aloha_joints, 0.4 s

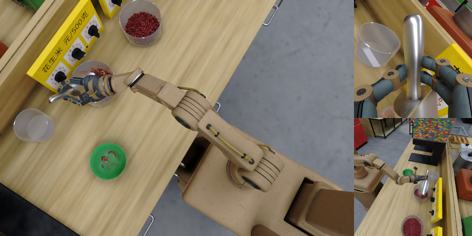R joints 6 64 65 97 53 -91, 635 90 1032, 77 58 -25, 60 -55 57, 10, tips 0 -12 121, 10 14 122, -10 11 121. Torso joints 485. Camera 236 118 1842, 9 -16 -98, -86 -51 0
[0.108, 1.117, 1.132, 1.685, 0.918, -1.595, 0.09, 0.000, -0.012, 0.121, 0.010, 0.014, 0.122, -0.010, 0.011, 0.121, 0.485]

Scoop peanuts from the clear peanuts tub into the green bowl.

[0.000, 1.044, 1.132, 1.539, 0.638, -1.490, 0.00, 0.000, 0.011, 0.107, 0.010, -0.010, 0.109, -0.010, -0.006, 0.112, 0.485]
